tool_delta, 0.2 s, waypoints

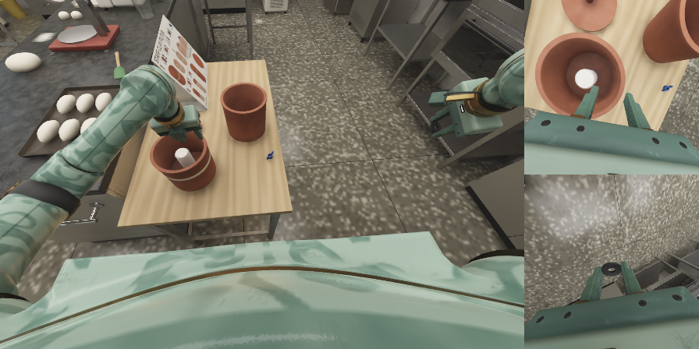R 474 349 341, 22 91 36, -9 -35 93, 32. L -222 421 365, -2 96 28, 98 -4 20, 46. Base. Camera 650, 0 88 48, 100 0 0

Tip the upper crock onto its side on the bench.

R500500500500500500490 L500500500 B500500499
